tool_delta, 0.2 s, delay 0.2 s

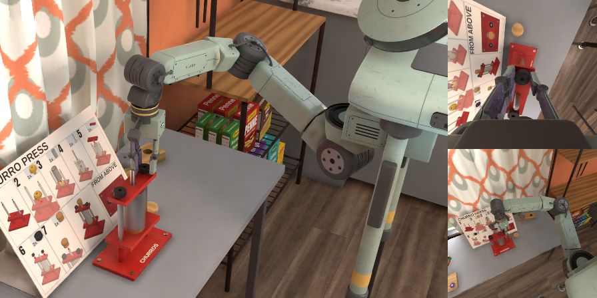R -130 916 1317, 0 100 0, 97 0 -24, 27. Base. Camera 1147, 4 55 84, 100 -7 0

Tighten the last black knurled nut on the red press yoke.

R500500500500500598490 B500500500
